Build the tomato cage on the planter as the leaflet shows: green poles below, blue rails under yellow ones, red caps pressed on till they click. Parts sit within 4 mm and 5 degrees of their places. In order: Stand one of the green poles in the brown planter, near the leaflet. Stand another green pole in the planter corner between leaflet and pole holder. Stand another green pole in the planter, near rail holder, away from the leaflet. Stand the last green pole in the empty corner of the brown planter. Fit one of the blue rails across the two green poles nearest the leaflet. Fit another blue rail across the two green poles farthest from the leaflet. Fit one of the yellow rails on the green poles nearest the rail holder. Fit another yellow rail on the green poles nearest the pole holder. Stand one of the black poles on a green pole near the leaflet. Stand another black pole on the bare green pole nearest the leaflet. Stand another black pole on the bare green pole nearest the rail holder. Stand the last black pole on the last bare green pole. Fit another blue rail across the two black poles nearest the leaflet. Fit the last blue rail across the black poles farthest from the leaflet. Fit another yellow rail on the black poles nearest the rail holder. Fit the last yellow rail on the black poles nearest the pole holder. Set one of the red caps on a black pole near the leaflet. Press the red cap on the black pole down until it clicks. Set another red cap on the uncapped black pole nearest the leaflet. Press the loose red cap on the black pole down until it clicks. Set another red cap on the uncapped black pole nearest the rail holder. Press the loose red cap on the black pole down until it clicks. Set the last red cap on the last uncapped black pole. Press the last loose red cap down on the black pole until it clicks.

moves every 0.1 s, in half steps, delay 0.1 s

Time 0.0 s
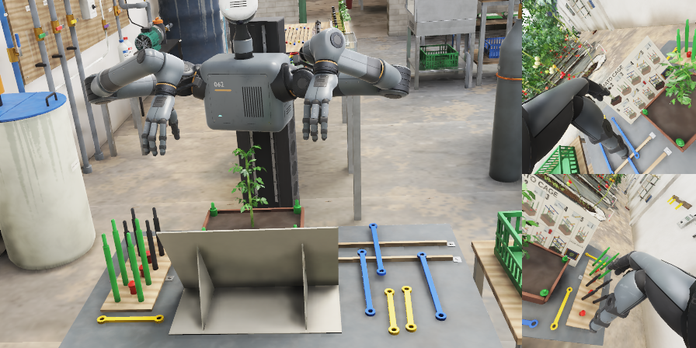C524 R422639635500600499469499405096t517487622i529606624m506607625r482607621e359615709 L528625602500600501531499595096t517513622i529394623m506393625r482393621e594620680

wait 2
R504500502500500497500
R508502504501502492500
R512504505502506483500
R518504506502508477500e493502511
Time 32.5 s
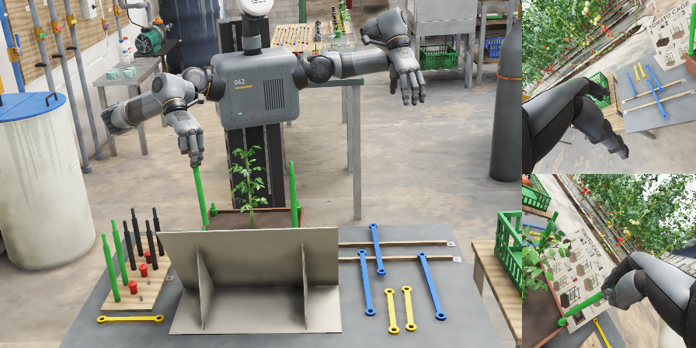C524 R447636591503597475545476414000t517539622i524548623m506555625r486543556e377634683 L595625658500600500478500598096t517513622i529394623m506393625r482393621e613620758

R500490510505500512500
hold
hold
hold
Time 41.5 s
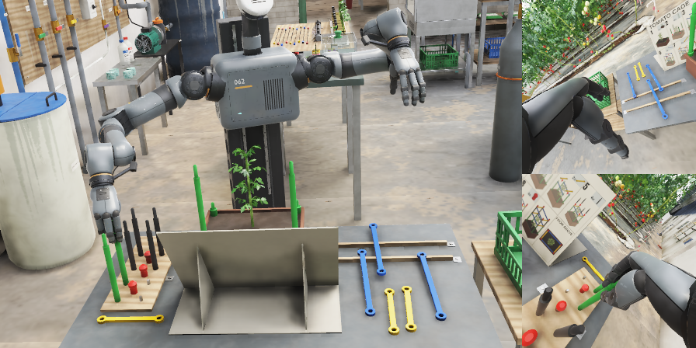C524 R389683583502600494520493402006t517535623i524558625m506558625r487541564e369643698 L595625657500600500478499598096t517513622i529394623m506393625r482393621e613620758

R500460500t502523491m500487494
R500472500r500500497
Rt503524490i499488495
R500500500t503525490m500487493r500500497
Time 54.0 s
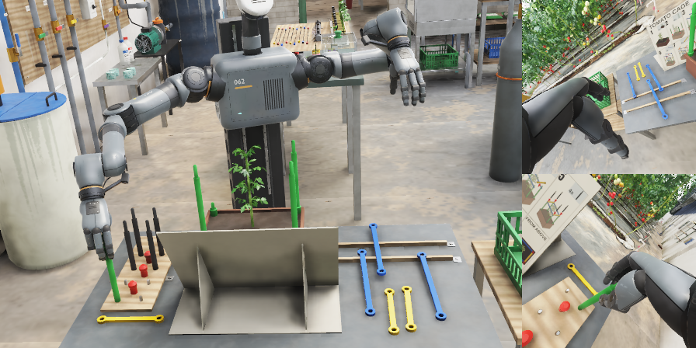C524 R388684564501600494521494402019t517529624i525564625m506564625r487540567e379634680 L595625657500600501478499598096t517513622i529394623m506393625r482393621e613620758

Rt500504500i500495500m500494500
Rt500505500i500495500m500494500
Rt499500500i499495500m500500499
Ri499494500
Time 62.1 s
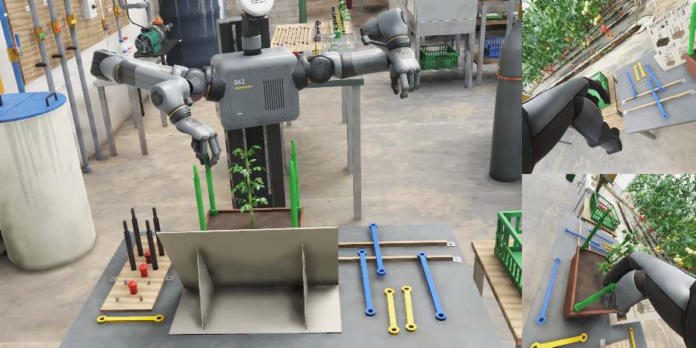C524 R451652629504600492584492447020t517528623i525563624m506565624r487542558e368597710 L595625657500600500478499598029t517486611i526426610m506456575r487460567e613620758

Rr500499505 Lt500495499
Rt500501500r500499504 Lt500496498i499507497m500500499r500500499
Rr500499503 Lt500502500i500501500m500499500r500501500
Rr500499502 Lt500498500r500500501
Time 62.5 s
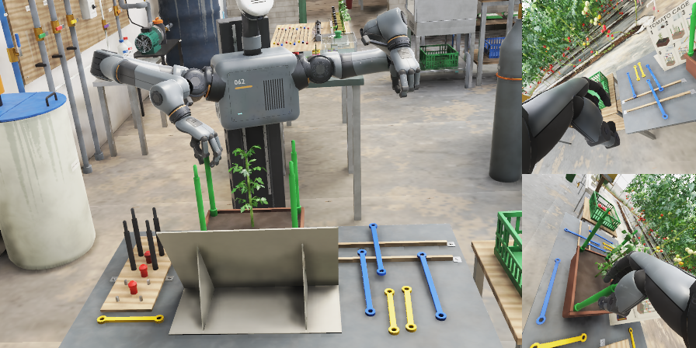C524 R451652629504600492584492447030t517524623i526570625m506570624r487541565e368597710 L595625657500600500478499598017t517478607i526433608m506456575r487460567e613620758

Lt501496499i500502499m500500499r500500499
Lt501488497i499510495m500500497r500500497
Lt500499500i500499500m500501500r500499500
Li500495502r500500501
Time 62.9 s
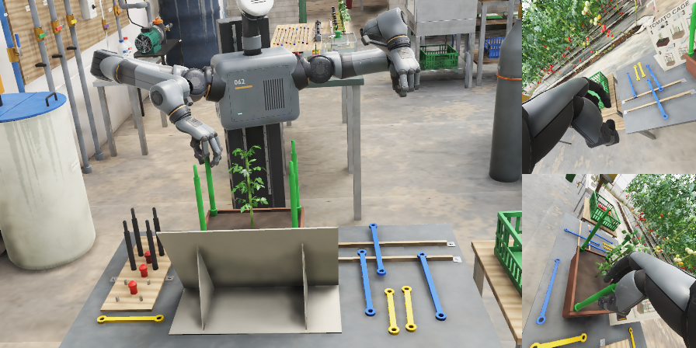C524 R451652629504600492584492447029t517524623i526570625m506570624r487540567e368597710 L595625657500600500478499598010t518473606i525438607m506456573r487460566e613620758

R500494500 L499504498500502500500m500500502
R500476500 L494518492500510500500
R500454500 L489536483500520500500
R500432500 L487548477500526500500
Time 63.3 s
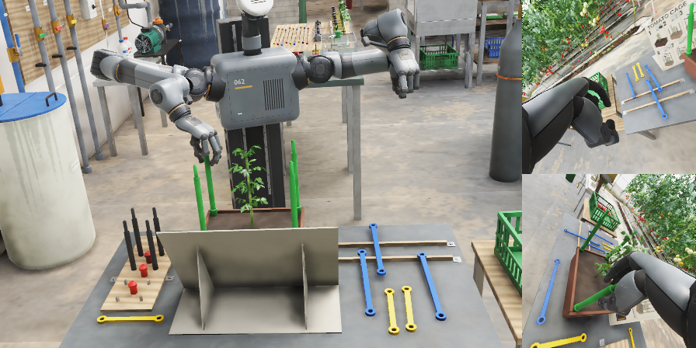C524 R451650629504600492584492447029t517524623i526570625m506570624r487540567e368596710 L595627657500600501482499598014t517475607i526433608m506456575r487460566e613621758

R496420498500502500500 L483556473500530500500
R471436490501514502500 L481558474500532500500
R442460480504528502500 L480560472500532500500
R424484474504534502500 L480558472498532501500
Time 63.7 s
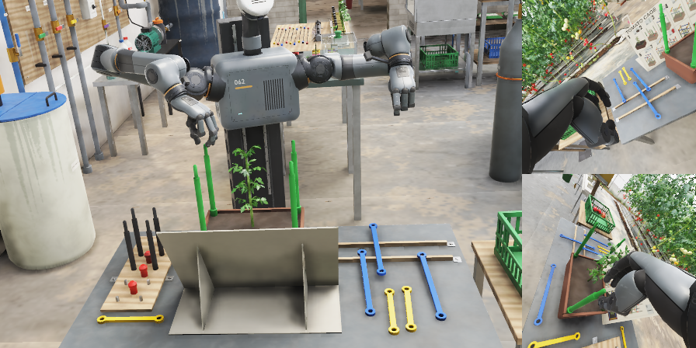C524 R448635628503600492582493443029t517524623i526570625m506570624r487540567e369592713 L591639651500600501503499600014t517475607i526433608m506456575r487460566e614626756

R419500474504534502500 L481556474498532501500
R417510472506534501500 L483558473500532500500
R416514473507534502500 L481558471500532500500
R416516473507534502500 L481558471500532500500
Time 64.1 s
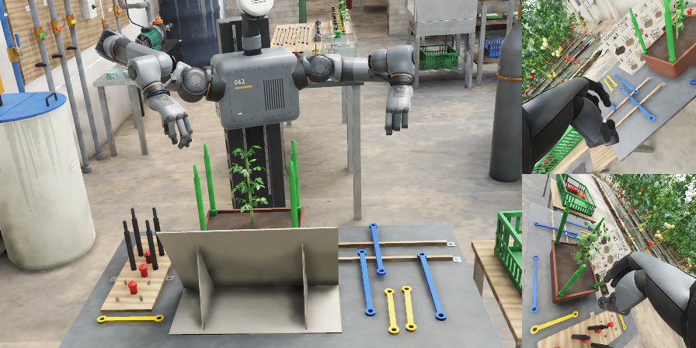C524 R431634623501600495565496424029t517524623i526570625m506570624r487540567e372583721 L587652646500600501527499596014t517475607i526433608m506456575r487460566e613632751

R419516474504534502500 L483558473498532501500
R427514477504532502500 L483558473498532501500
R438512481503526500500 L481558474499530498500
R464508488501514502500 L483556473499530498500
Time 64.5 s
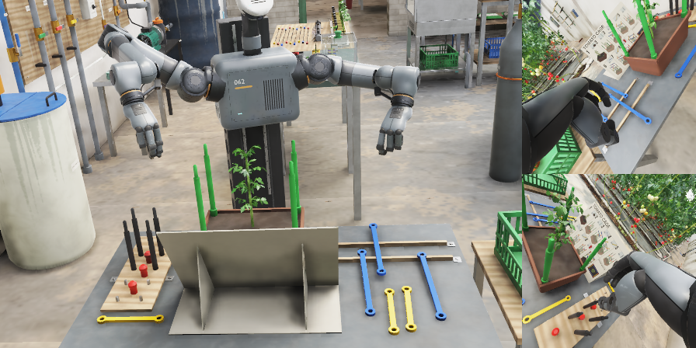C524 R413637617500600500544499410029t517524623i526570625m506570624r487540567e375580724 L583665639499600501550500587014t517475607i526433608m506456575r487460566e611639744

L483556473500532500500
R500500500 L483558473500532500500
R501500502500500500500 L483558473500532500500
L483558473500530500500
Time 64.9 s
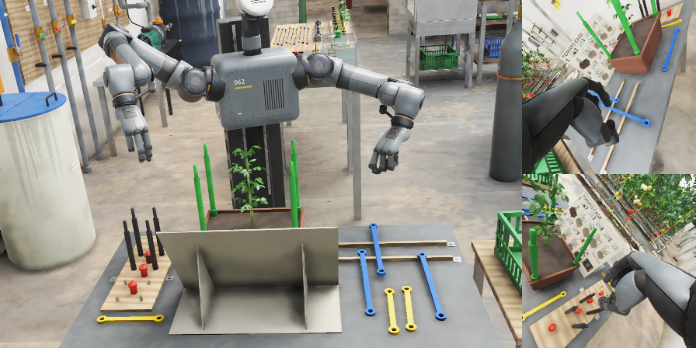C524 R409638616500600500538500408029t517524623i526570625m506570624r487540567e375580724 L579677633500600501569499572014t517475607i526433608m506456575r487460566e608646735

L481558474499530498500
L481556474497532500500
L484558474500532500500
L484560474500532500500
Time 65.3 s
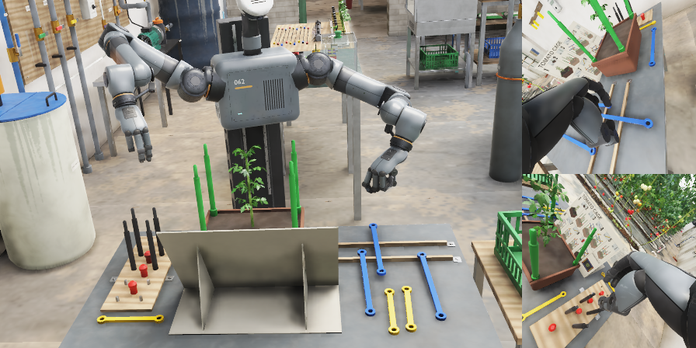C524 R409639616500600500538500408029t517524623i526570625m506570624r487540567e375580724 L575690628500600500584500554014t517475607i526433608m506456575r487460566e603652725

L484560474500532500500
L484560474499532498500
R500500500 L484558477499530498500
L488558482500530500500
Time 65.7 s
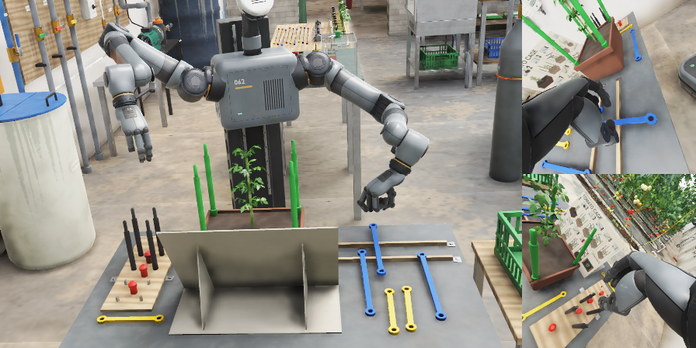C524 R409639616500600500538500408029t517524623i526570625m506570624r487540567e375579724 L571704622500600501595499531014t517475607i526433608m506456575r487460566e595655714

L490558485500528500500
L495548491499518498500
L499538496
L500520500
